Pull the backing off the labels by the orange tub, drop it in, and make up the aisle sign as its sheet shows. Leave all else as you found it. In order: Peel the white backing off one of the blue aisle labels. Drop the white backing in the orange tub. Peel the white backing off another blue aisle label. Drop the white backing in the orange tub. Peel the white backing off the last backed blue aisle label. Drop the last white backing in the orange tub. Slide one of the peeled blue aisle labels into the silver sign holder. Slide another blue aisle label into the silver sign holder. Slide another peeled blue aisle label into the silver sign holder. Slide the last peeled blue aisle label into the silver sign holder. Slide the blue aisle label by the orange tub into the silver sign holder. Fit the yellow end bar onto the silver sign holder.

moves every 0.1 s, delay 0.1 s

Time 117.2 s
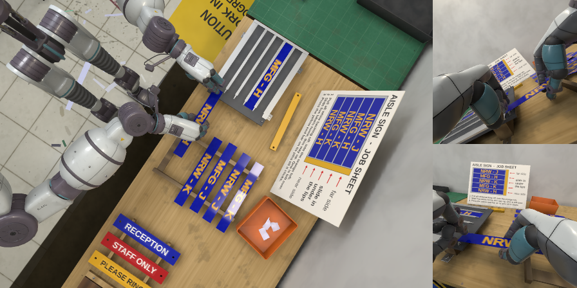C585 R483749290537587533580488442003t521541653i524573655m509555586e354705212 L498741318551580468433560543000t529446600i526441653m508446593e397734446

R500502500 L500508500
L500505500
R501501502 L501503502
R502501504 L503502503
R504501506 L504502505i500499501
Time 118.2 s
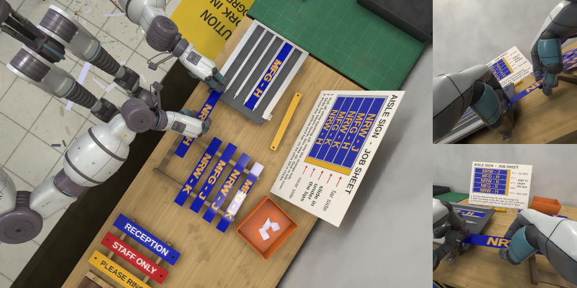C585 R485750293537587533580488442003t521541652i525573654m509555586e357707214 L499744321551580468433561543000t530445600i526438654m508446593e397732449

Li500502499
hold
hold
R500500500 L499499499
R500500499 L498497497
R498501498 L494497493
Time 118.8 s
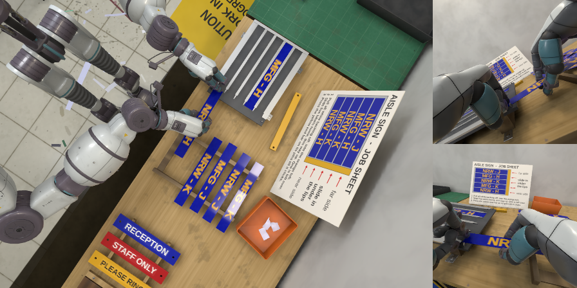C585 R485750293537587533580488442003t521541652i525573654m509555586e357707214 L499744321551580468433560543000t529446600i526440654m508446593e397732448

R498501498 L492498490i500499500
R497502498 L492501492
R498502499 L495504495
L498506498
L500505499
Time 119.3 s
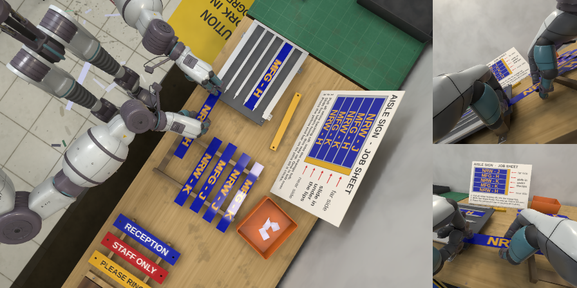C585 R484751292537587533580488442003t522541652i525573654m509555586e356707213 L496744318551580468433561543000t529446600i526440654m508446593e394734445

hold
L502504499i500499501
hold
L503504498i500501500e504500499
Le504500499
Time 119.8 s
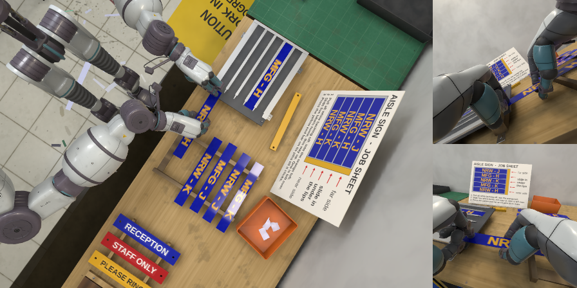C585 R484751292537587533580488442003t522541652i525573655m509555586e356707213 L497744317551579468433561543000t530445600i526439654m508446593e395734445

hold
Li500502499
hold
hold
L501501500i500501500
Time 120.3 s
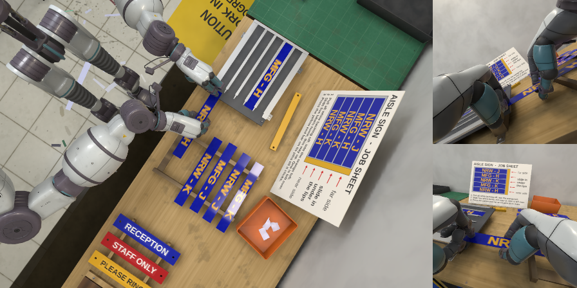C585 R484751292537587533580488442003t522541652i525573655m509555586e356707213 L497744317551579468433561543000t530445600i526440654m508446593e395734445

L500498500i500503499
R501498501 L500496501
R501497500 L501496501
R501498499 Li500502499
R502499498 Li500499500
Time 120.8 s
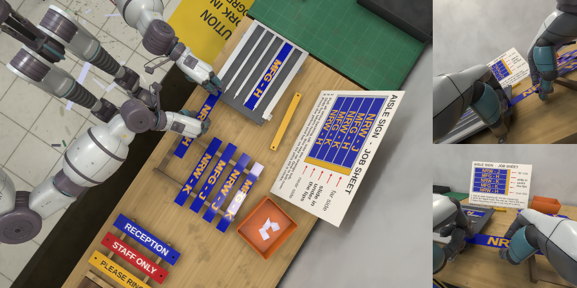C585 R484750292537587533580488442003t522541652i525573654m509555586e356707213 L497743317551580468433560543000t530445600i526442653m508446593e396734445

Li500499501
Li500500501
hold
Li500499500
hold
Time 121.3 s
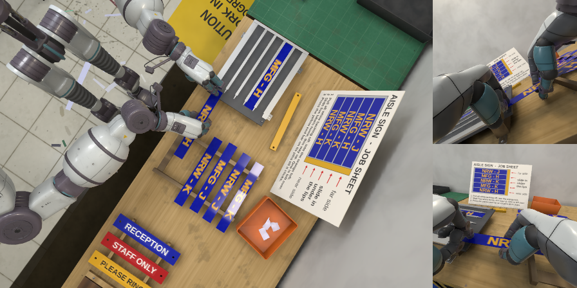C585 R485750292537587533580488442003t522541652i525573654m509555586e356706213 L497743317551580468433560543000t530446600i526441654m508446593e396734445

R499501500500501500500
R498501501500503500500
R498500501500503500500 Li499499500
R498500501500503500500
hold
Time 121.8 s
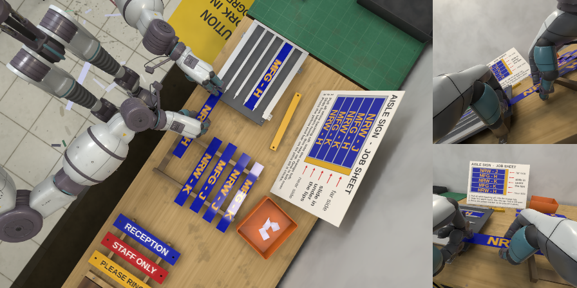C585 R484750292538587531578488439002t522541652i525573654m509555586e356708214 L497743317551580468433560543000t529446600i526441653m508446593e396734445

hold
hold
R501501503 L500500502
R503501505 L500501504500500501500
R504502507 L501503505
R504502505 L503504505
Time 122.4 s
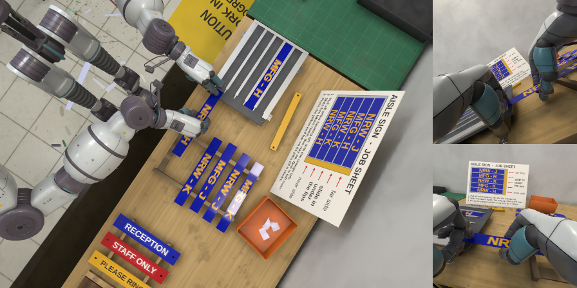C585 R485750294538587531578488438002t522541652i525573654m509555586e357709216 L497743318551580468432560543000t529446600i526441653m508446593e396733446

R502502504e505500501 L502504503
R502501502 L502503502
R502500503 L502503503
R503501505 L504502506
R505500508 L506502508i500499501
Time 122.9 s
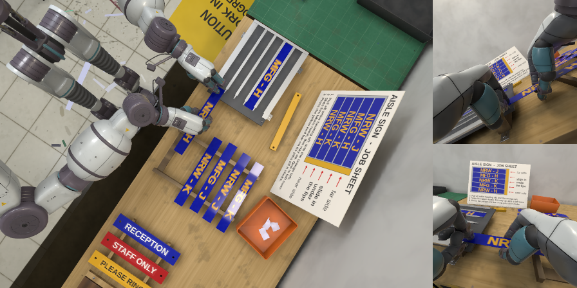C585 R486751295538587531578488438003t522541652i525573654m509555586e359710217 L498744320551580468432560543000t529446600i526440654m508446593e396733448

R506500509 L507502509
R506500508 L507502509i500501500
R505500507 L505502507i500499500
L503502504
L502502502
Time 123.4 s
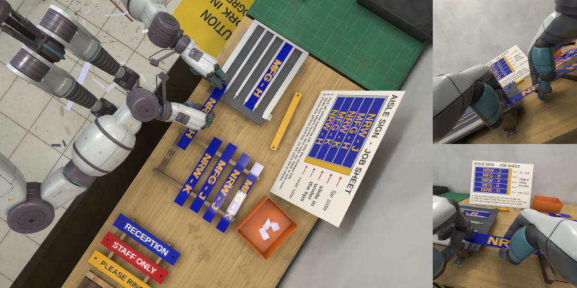C585 R489751300538587531578488438003t522541652i525573654m509555586e363712220 L501744324550580468432560543000t530445600i526438654m508446593e397731451

R500500500 Li499497501
Li500503499
R501500501 L501501500i500505499
R502500503 L501499500
R504500505 L500497500i501505499
R506500508e509501505 L498497498i501504498e503500499
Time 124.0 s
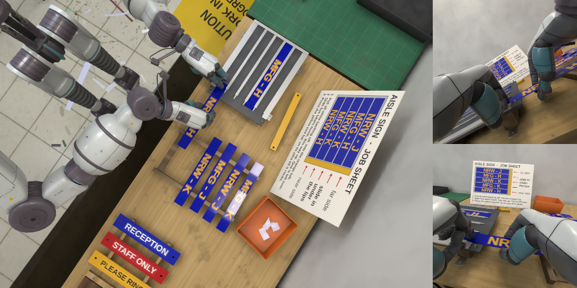C585 R489751300538587531578488438003t522541652i525573654m509555586e363712221 L501744324551580468432560543000t530445600i526439654m508446593e398730452

R508499510e512501506 L497498494e501502496
R508499511e511502507 L497501494i500501500e498504494
R506501509e508503507 L497504495i499498501e496504494
R503500506 L498505497i500498501e496502497
L499505499i500499500e498501498
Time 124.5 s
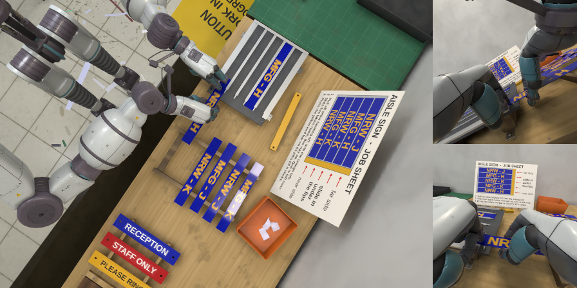C585 R492751305538587531578488438003t522541652i525573655m509555586e368713224 L500744322551580468432560543000t530446600i526439654m508446593e397732449

L500505500i500501500e499500499
R500501500 Li500502499e499501500
hold
L500504500
Rt501501500i500498500
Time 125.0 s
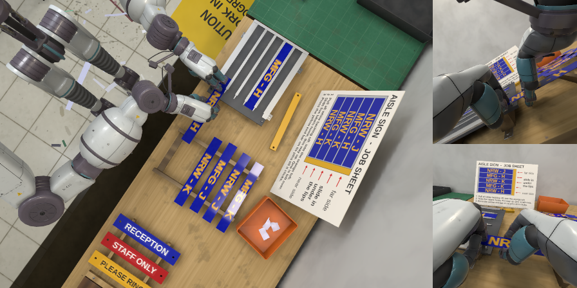C585 R492751305538587531578488438002t522541652i525573655m509555586e368713224 L499745322551580468433560543000t530445600i525437654m508446593e397732450

Rt500501500i500499500
Rt500499500i500500499 Li501505499
Ri500500499
Rt500499500i500501500
Rt500499500i500502501 Li501506498
Rt500497500i500504500
Rt500493500i499508500m500500502 Li501506498
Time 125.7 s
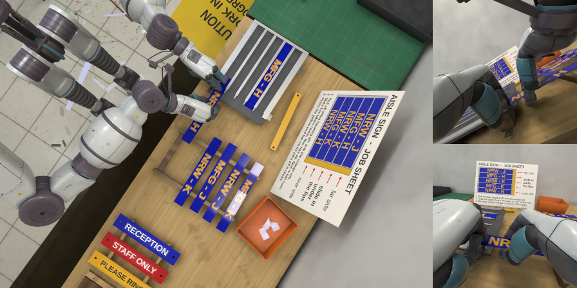C585 R492751305538587531578488438006t521539653i524575655m509555586e368713224 L499744322551580467433560543000t530445600i526438654m508446593e397732449

Rt500490500i498511500m500500503 Li501507498
Rt500488500i498512500
Rt500492500m500500503 Li501507497
Rt500497500
Rm500500502
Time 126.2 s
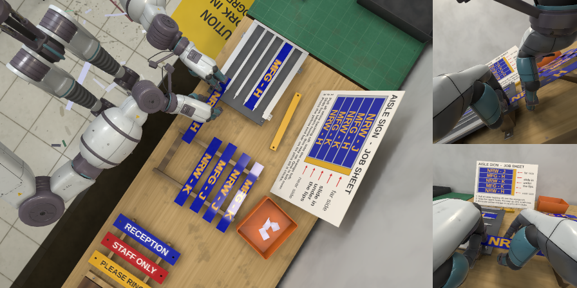C585 R492751305538587531578488438026t521526653i522590655m509555590e368713224 L500744322551580467433560543000t530446600i526440654m508446593e397732449

Rm500500502
Li501506498
hold
Rm499500501 Li501505498
Rm499500502 Li501506498
Li501505498
hold
R501502500 Li501506498
R500502499m500500501 Li500505498
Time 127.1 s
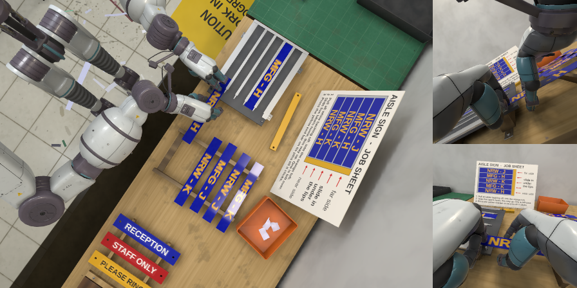C585 R492751305538587531578488438026t521526653i522590655m508554593e368713224 L499744322551580467433560543000t529446600i526440654m508446593e397732449

R497502494 L503504503
R492503487 L505504507i501506498
R488502481e482492486 L507505511i500504499
R486501479e480490484 L509505512i500504498
R487495477e480488482 L510505513
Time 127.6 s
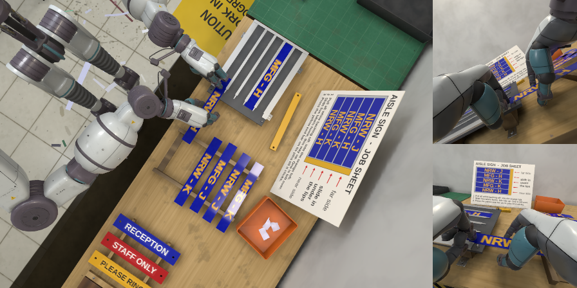C585 R488751298538587531578488438026t521526653i522590655m508554593e362711219 L501744325551580467433560543000t529446600i526441653m508446593e398730452

R486487477e481487481 L510505513
R487475473501499500500t501503500i500497500m500500499e481480476 L510505514i500503499
R487469468t501506499i501493499m500500496e479473472 L510505514501499500500i500502499
R490477458503498500500t500500501i499500500m500500499e474468470 L509505512
R492491451505496501500m500500501e468467470 L507505510i500503499
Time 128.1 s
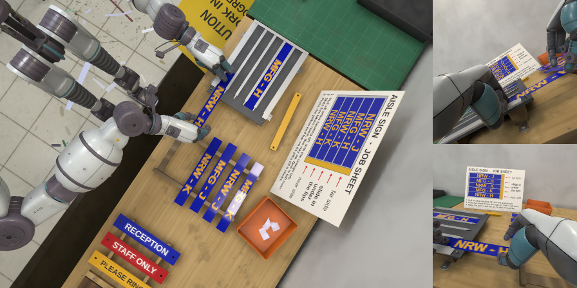C585 R481740283538586533578488439020t522529653i523587654m508554591e352700207 L505744332551580467433561542000t529446600i526441653m508446593e399727457

R494502446505496502500e466468472 L505505506i500502499
R495503444505496501500t500499500i500501500e469467475 L503505503
R496504444506496501500e471467478
R495504445506495501500e474467481 Li500501500
R495503446505495501500e478467483
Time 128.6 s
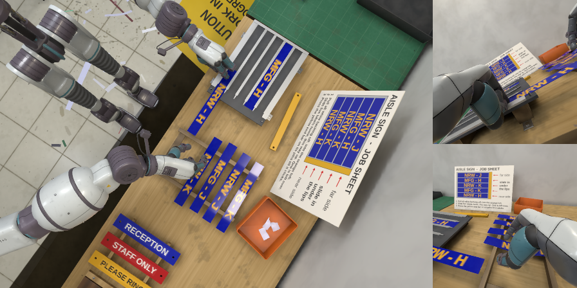C585 R479741258534584542583495444025t521526653i522590654m508554593e339687196 L506744333551580467433560542000t529446600i526441653m508446593e400726459

R496504448505496501500e483468485
R497504459504497500500e489475489 Li500502499
R498502472503498500500
R499501487
R501500495 Li500501500
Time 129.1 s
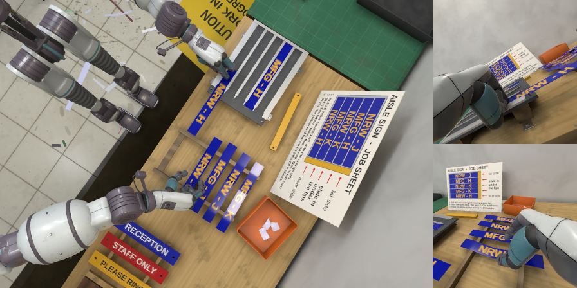C585 R477742237531581550586499448025t521526653i522590654m508554593e331672189 L506744333551580468433560542000t529446600i526441653m508446593e400726458

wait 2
Li500502499
L502505501
R501501501
Li500501500
R501501501
hold
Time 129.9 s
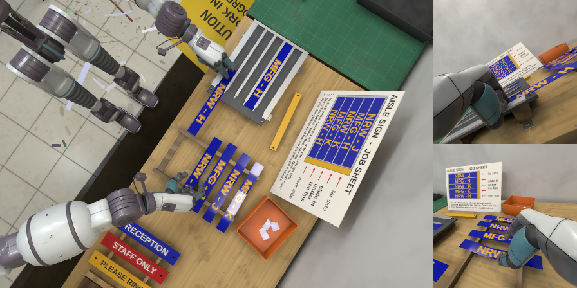C585 R477742238530581550586500448025t521526653i522590654m508554593e331672189 L506744333551580468433560542000t529446600i526440654m508446593e400726458

Li500501499
hold
L501500500
L500492498i500500499
L494486489i500499500e509502496
L484484475
L475488463
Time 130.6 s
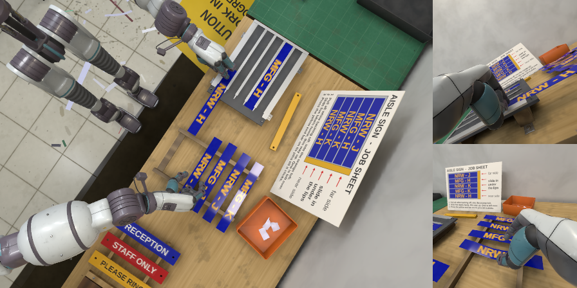C585 R477742238530581550586500448025t521526653i522590654m508554593e331672189 L506741331551580468432560543000t529446600i526441653m508446593e402726458

L470494455
L468498453e486524457
L468500453
L469500454
L469501454
